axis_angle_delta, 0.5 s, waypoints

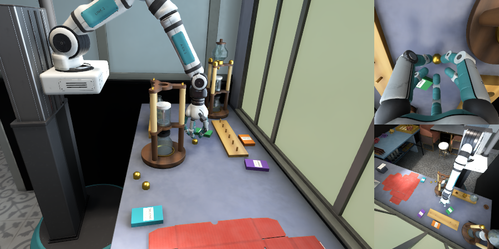R 567 -114 55, 0 0 -100, -58 81 0, 40, tips 0 -28 146, 26 -9 146, 16 23 147, -16 22 147, -27 -8 147. Base. Camera 326 -981 531, 20 88 -43, 98 -20 4

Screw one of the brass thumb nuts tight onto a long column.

position: 0.0 0.1 -3.7; rotation: -0.04 0.12 0.99 0.5; gripper: 4.0; thumb: 0.0 0.0 0.0; index: 0.0 0.0 0.0; middle: 0.1 0.0 0.0; ring: 0.0 0.0 0.0; little: 0.0 0.0 0.0
base: 0.0 0.0 0.0
